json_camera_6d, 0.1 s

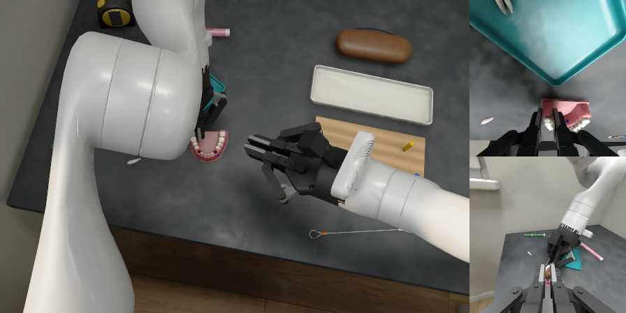R 41 -11 658, -82 -32 47, 47 -84 26, 6. L -77 -50 814, 1 71 70, 100 -7 5, 15. Camera 794, 9 -32 -94
{"right": {"position": [0.041, -0.011, 0.658], "rotation": [-0.318, -0.435, -0.842, 0.475, -0.842, 0.256], "gripper": 0.006}, "left": {"position": [-0.077, -0.050, 0.814], "rotation": [-0.082, -0.702, 0.708, 0.996, -0.068, 0.049], "gripper": 0.015}}

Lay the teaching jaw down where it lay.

{"right": {"position": [0.025, -0.035, 0.676], "rotation": [-0.354, -0.476, -0.805, 0.493, -0.826, 0.272], "gripper": 0.000}, "left": {"position": [-0.077, -0.056, 0.804], "rotation": [-0.085, -0.705, 0.704, 0.996, -0.071, 0.050], "gripper": 0.036}}
